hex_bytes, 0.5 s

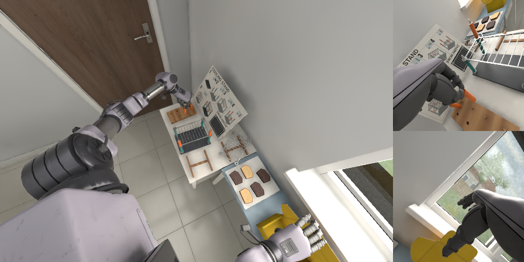R 339 594 -83, 65 75 16, 66 -65 37, 96, tips 15 -12 123, 26 105 124, 5 106 125, -16 106 122, -40 102 103. L -76 771 543, 0 100 0, -98 0 20, 0, tips 14 -38 124, 21 -55 126, 5 -43 68, -11 -40 61, -27 -37 55. Base. Head 55 65. Camera 1722, 0 90 43, 100 0 0

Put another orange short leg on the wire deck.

800800800800800800000800800800800800800800800800800800800800800800AC487B61D82981CC67FFC80F8047FF7FF80D8018007F97D07FF7F17DD7FD7E97D5800800800800800
